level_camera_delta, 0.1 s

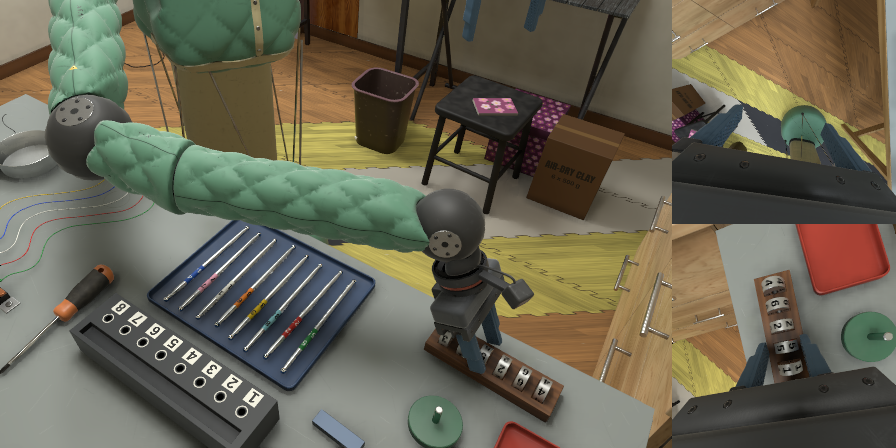R 216 633 400, 36 90 -26, -59 0 -81, 44. L 280 379 858, 0 100 0, -94 0 -34, 110. Camera 669, 1 70 71, 100 -2 0

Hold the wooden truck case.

R499475500500500500540 L500500500500500500500
